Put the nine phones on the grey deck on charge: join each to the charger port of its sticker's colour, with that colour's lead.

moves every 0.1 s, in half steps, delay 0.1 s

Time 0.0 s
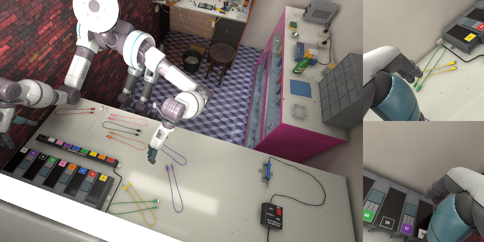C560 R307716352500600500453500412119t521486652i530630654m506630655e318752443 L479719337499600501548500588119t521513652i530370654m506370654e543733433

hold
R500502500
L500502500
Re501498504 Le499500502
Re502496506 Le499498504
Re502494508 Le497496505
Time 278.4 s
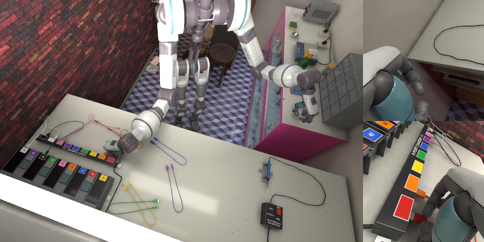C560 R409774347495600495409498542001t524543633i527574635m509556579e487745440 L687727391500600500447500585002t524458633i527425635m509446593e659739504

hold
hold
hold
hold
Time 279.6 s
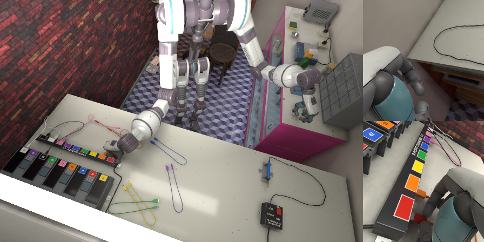C560 R409774347495600495409498542001t524543633i527574635m509556579e487745440 L687727391500600500447500585002t524458633i527425635m509446593e659739504

R500498500501498502500
R502498499499498504500
R501498498
R499500496
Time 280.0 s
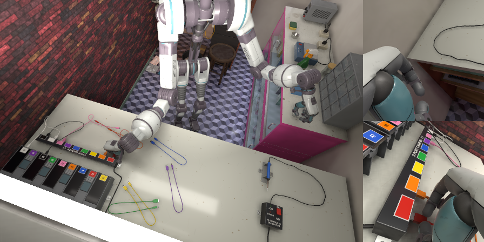C560 R409774347493600494409496541001t524543633i527574635m509556579e488745440 L687727391500600500447500585002t524458633i527425635m509446593e659739504

R496500495
hold
R499500496
hold
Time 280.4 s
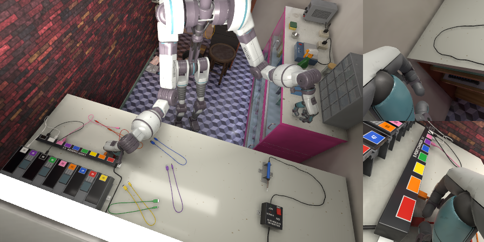C560 R409774346493600494409496541001t524543633i527573634m509556579e487745440 L687727391500600500447500585002t524458633i527425635m509446593e659739504

Rt500505498i501495498
R500502500
Rt500504499i500497499
Rt500501499i500499499
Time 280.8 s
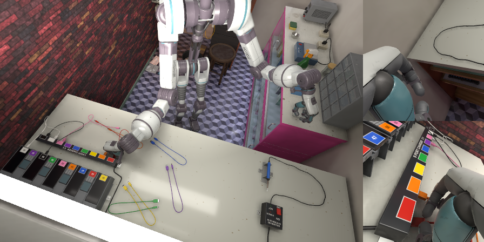C560 R409774346493600494409496541001t524543633i527573634m509556579e487745439 L687727391500600500447500585002t524458633i527425635m509446593e659739504

R500498500t500499500i500501500
R502484508
R507468517
R511460530m500499506
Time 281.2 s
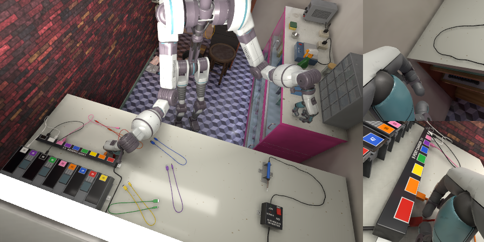C560 R409771347494600494409496541002t524542633i527574634m509556579e487745440 L687727391500600500447500585002t524458633i527425635m509446593e659739504

R512462538m500498509
R511472536i499501501m500498509
R510482526m500500507
R505492515m500501505
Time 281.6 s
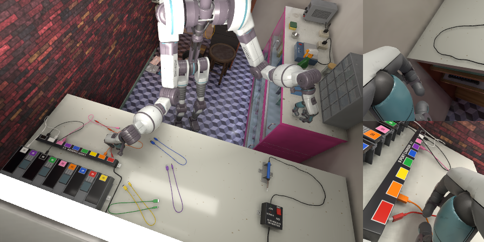C560 R412764354493600494409497541001t524542633i527574635m509553588e490747443 L687727391500600500447500585002t524458633i527425635m509446593e659739504

hold
Rm500500502
hold
Rt501500500i500501500
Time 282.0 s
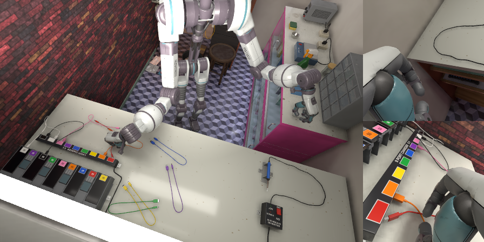C560 R412764355493600494409496541002t524542633i527575635m509554592e491748444 L687727391500600500447500585002t524458633i527425635m509446593e659739504

Rt515507503i499509504m499500507
Rt542525499i496546511m498514539
Rt555545486i501579500m495567561
Rt543559469i507580483m497620533
Rt512561459i512548479m500617490
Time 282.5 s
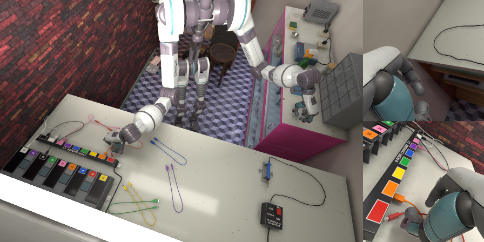C560 R412764355493600494409496541022t576574629i524639644m505593651e491748444 L687727391500600500447500585002t524458633i527425635m509446593e659739504

Rt491544467i510518487
Rt488521484i506508492m502513490
Rt493504499i499494507m500489508
Rt497483511i490456529m499446525
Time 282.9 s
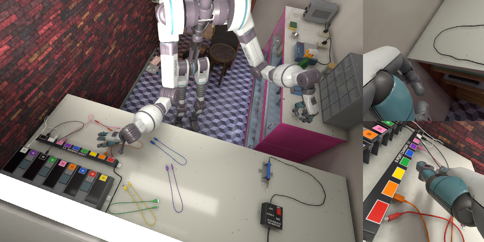C560 R412763355493600494409496541032t578625591i536671625m506685630e491748444 L687727391500600500447500585002t524458633i527425635m509446593e659739504

Rt488465517i488414533m500394502
Rt474450511i494408518m502390457
Rt461449497i500434501m503432444
Rt470463493i502467494
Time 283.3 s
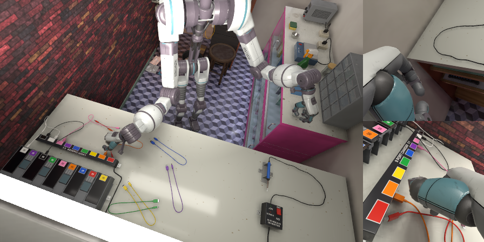C560 R412764355494600494409496541000t562594608i524592659m506574636e491748444 L687727391500600500447500585002t524458633i527425635m509446593e659739504

R500500500t483482493i501486496m501496489
Rt492494497i500495499m500499493
R499500496t497498498i500498500m500500494
R490502486t498498498i501496499
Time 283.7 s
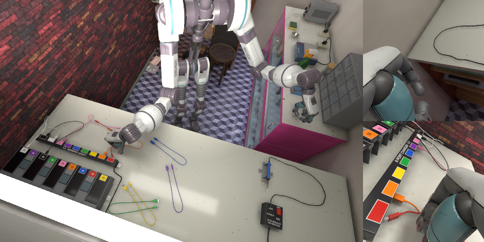C560 R412764355493600494409496541000t532557601i525562654m508554596e491748444 L687727391500600500447500585002t524458633i527425635m509446593e659739504

R479502473i500498499e475488480
R470502463t499500499i500498499
R466506458t499500500
R473518466i500501500
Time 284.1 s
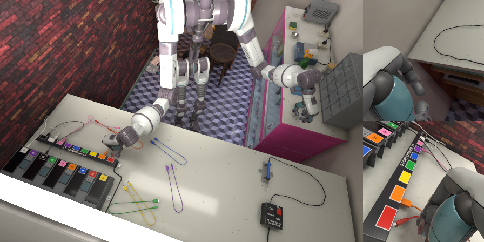C560 R408764350493600495409496541000t531554600i526560654m508554593e487745440 L687727391500600500447500585002t524458633i527425635m509446593e659739504

R483528478i500501500
R493528490
R499522498
R505514503
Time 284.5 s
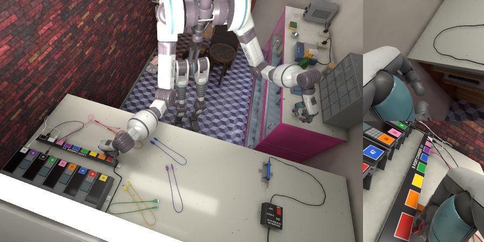C560 R404769345494600495409496541000t530554600i526560654m508554593e483743437 L687727391500600500447500585002t524458633i527425635m509446593e659739505

R509508503
R512508505
R512510505i499502501
R512510505
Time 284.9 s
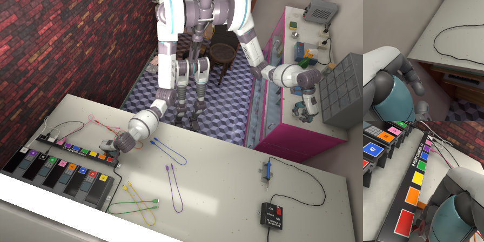C560 R405770346493600494409496541000t530554600i526559653m508554593e484744438 L687727391500600500447500585002t524458633i527425635m509446593e659739505

R512510505
R509500503i500501500
R505492503
R502490499
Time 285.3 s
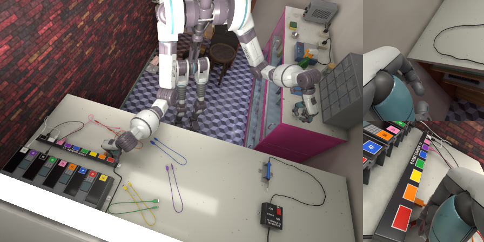C560 R407769347493600494409496541000t530554600i526560654m508554593e486744439 L687727391500600500447500585002t524458633i527425635m509446593e659739505

hold
hold
hold
R486502494
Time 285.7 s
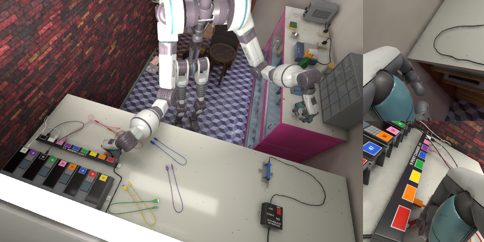C560 R408768346493600494409496541000t530554600i526560654m508554593e486744439 L687727391500600500447500585002t524458633i527425635m509446593e659739504

R472504490
R476508491
R490510495
R500510500
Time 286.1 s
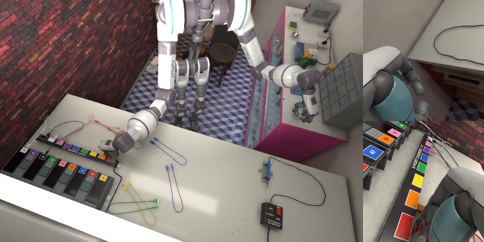C560 R403769345494600494409497541000t530554600i526560654m508554593e483743437 L687727391500600500447500585002t524458633i527425635m509446593e659739504

R502508501
R507506504
R510504505
R514504506
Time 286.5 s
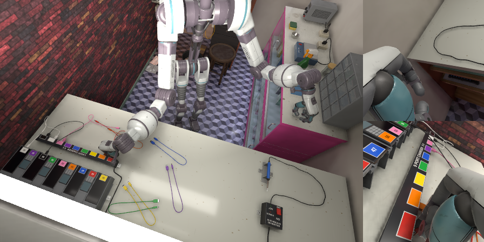C560 R404770345493600494409496541000t530554600i526560654m508554593e484743437 L687727391500600500447500585002t524458633i527425635m509446593e659739505

R516506505
R514508506
R512506505
R510508505
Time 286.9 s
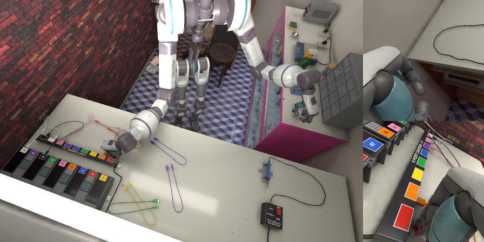C560 R407771346493600494409496541000t530554600i526559653m508554593e486744439 L687727391500600500447500585002t524458633i527425635m509446593e659739505

R510508505i499502501
hold
hold
hold
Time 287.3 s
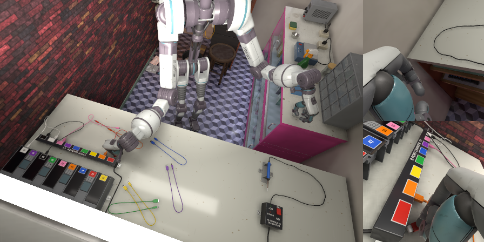C560 R409771347493600494409496541000t530554600i526560654m508554593e487745440 L687727391500600500447500585002t524458633i527425635m509446593e659739505

Ri500499500
hold
Ri500501500
R502504501i500501500
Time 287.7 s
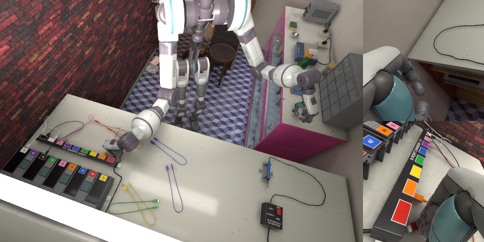C560 R409771347493600494409496541000t530554600i526559654m508554593e487745440 L687727391500600500447500585002t524458633i527425635m509446593e659739505

R510504505
R520504511i499502501
R526504515
R526504517i500501500
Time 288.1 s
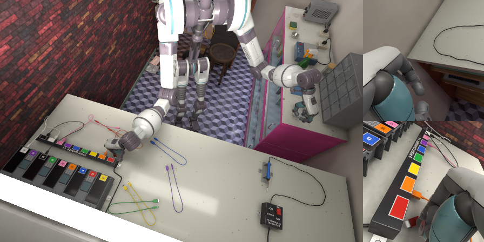C560 R411771349493600494409496541000t530554600i526560654m508554593e489746441 L687727391500600500447500585002t524458633i527425635m509446593e659739504

R526506517
R526500515i500499500
R523500514i500498500
R521498513
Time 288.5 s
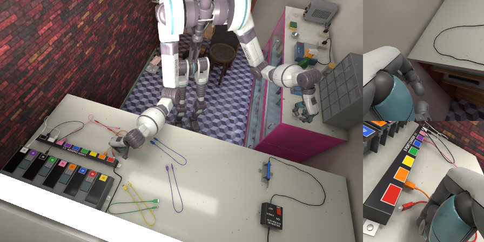C560 R417772352493600494409496541000t530555600i526561654m508554593e493748445 L687727391500600500447500585002t524458633i527425635m509446593e659739504

R514478510i500499500
R507456510
R504452511e495500497
R505464515
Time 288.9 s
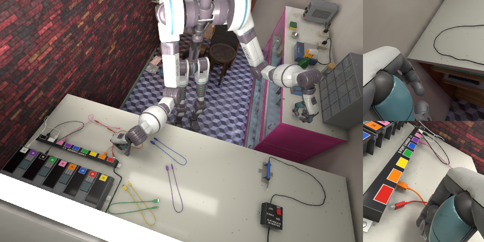C560 R419765355493600494409496541000t530555600i526560654m508554593e495748446 L687727391500600500447500585002t524458633i527425635m509446593e659739504

R502482512i500499500
hold
Ri500499500
hold
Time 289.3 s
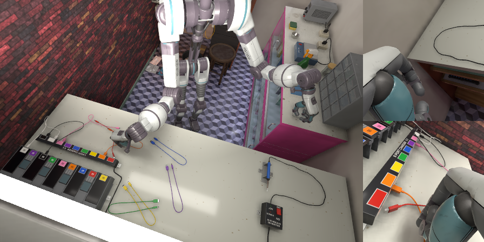C560 R420762357493600494409496541000t530554600i526560654m508554593e495749446 L687727391500600500447500585002t524458633i527425635m509446593e659739504

Ri500501500
Rt500501509i499511503
R500500500t497491534i496533505
Rt494462551i496552503
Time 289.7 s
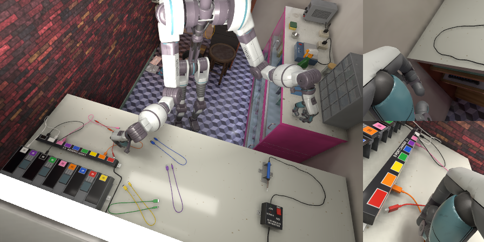C560 R420762356493600494409496541000t530555606i525567656m508554593e495749446 L687727391500600500447500585002t524458633i527425635m509446593e659739504

Rt493435540i498549498
Rt495443517i499537494
Rt498469500i500520495
Rt499488498
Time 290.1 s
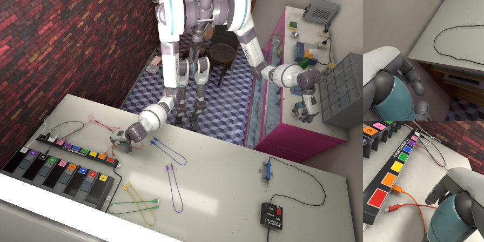C560 R420762356493600494409496541075t522493654i522623655m508554593e495749446 L687727391500600500447500585002t524458633i527425635m509446593e659739504

hold
Rt500503501i500499501
R488498510500506500500t500509501i500495501
R474494525500516500500t500512501i500492501
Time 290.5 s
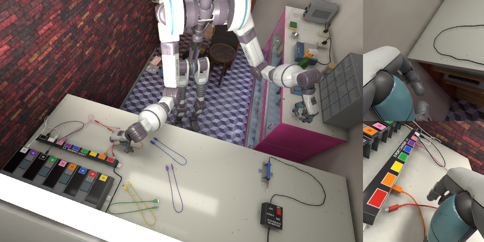C560 R420762357493600494409496541081t522489653i522627653m508554593e495749446 L687727391500600500447500585002t524458633i527425635m509446593e659739504

R457492543500534500500t500512500i500491501
R442490557500552500500t500511500i500491501
R432488565498570501500t500511500i500490500e491468449
R428488566498584499500t500509499i500490500e514438414
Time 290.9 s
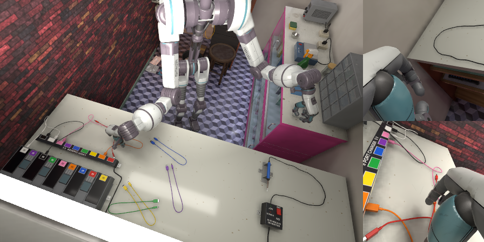C560 R409760367492600496425497566060t522505653i522616655m508554593e493747443 L687727391500600500447500585002t524458633i527425635m509446593e659739504

R430490565498592501500t500510493i499489498e526410387
R436494564500594500500t502511486i500490493e513390379
R436504565501594502500t502510483i501490487e487382383
R433506567501594502500i503491484e458374390
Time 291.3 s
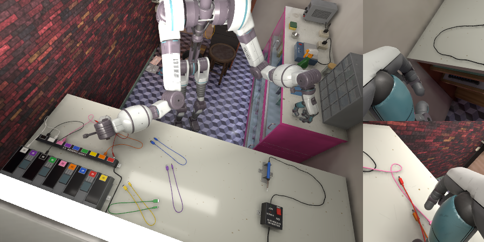C560 R392758382490600499491500600035t524521640i522598647m508554593e495723416 L687727391500600500447500585002t524458633i527425635m509446593e659739505

R431514567501590502500t501506493i503491488e433374403
R433518567501584502500t500508497i502491494e413376420
R443524559502568501500t500510499i501491499e410396446
R454530548502550501500i501493500e419422466
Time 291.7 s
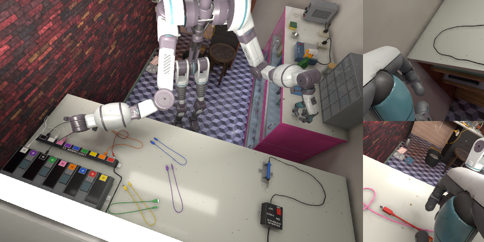C560 R380761395491599504545501589022t524528633i525588635m508554593e483704401 L687727391500600500447500585002t524458633i527425635m509446593e659739505

R466532533501530502500i501495500e440446481
R477526522500516500500t500501500i501495500e459462488
R489514512500508500500t500503500i500495500e477476494
R495506506t500501500i500496500
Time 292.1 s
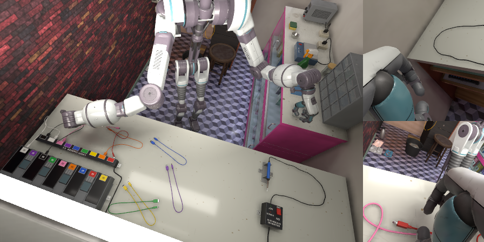C560 R373767401492599506562500578013t524534634i526580636m508554593e469690396 L687727391500600500447500585002t524458633i527425635m509446593e659739505

Rt500503500
Rt500503500
Rt500499500
Rt500502498i501496498m500500499
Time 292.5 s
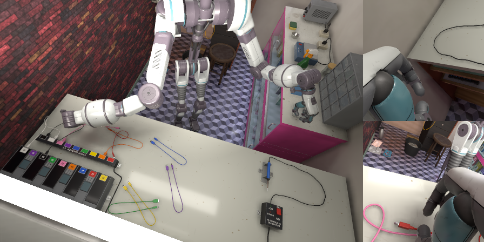C560 R373768401492599507563500578008t524537634i526578636m508554593e468689396 L687727391500600500447500585002t524458633i527425635m509446593e659739505

Rt500501500i500499500m500501500
Rt500502499i500499499m500500499
Rt500501501i500502501m500500501
Rt500501500
Ri500500501
R493510504500496500500i500499500
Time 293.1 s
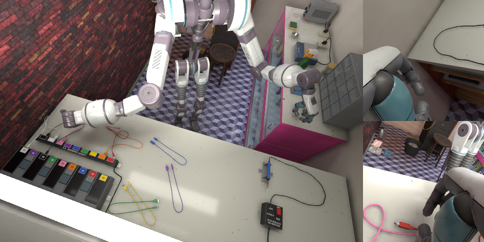C560 R373768401492599507563500578006t524539633i527577635m509554593e468689396 L687727391500600500447500585002t524458633i527425635m509446593e659739505

R485526511500492500500t500503499i500497499m500500498
R480536517500492500500t500502500i500499500m500500499
R483538514500494500500
R490532507498494501500i500501500m500500501
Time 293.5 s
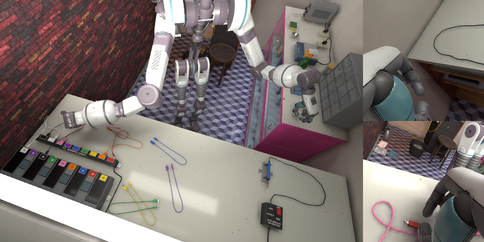C560 R369773404491599506559500581003t524541633i527575635m509554592e466693398 L687727391500600500447500585002t524458633i527425635m509446593e659739505

R497526503
R504514505
R508504512
R509504516
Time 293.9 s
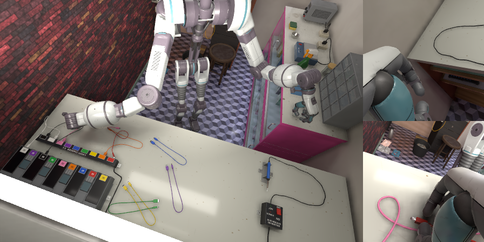C560 R369778405491599505557501582004t524540633i527576635m509554593e465696399 L687727391500600500447500585002t524458633i527425635m509446593e659739504

R509506516e511500496
R507508508
R502510501
hold
